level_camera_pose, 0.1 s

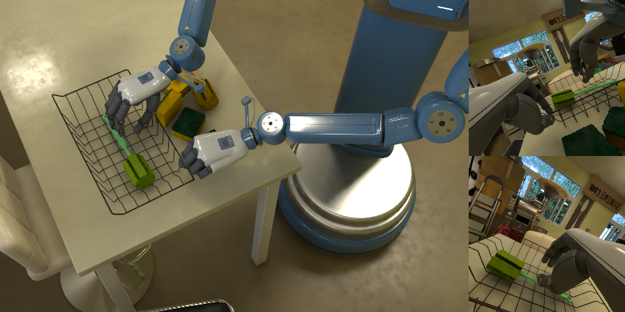R -284 1409 900, -33 86 -38, -80 -48 -37, 30, tips 21 41 176, 30 92 178, 6 92 178, -18 93 173, -39 96 155. L -120 1441 803, -61 79 -7, 70 58 41, 0, tips 21 -52 176, 24 -72 178, 9 -64 89, -15 -60 80, -31 -60 72. Camera 1519, 1 87 50, 100 -1 0
R429852475467586462420452463030t500500500i500500500m500500500r500500500l500500500 L470860451439579493570558541000t500500500i500500500m500500500r500500500l500500500

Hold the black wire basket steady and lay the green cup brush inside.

R431840477467586462420453463030t500500501 Lt501490497i501509497l501500500
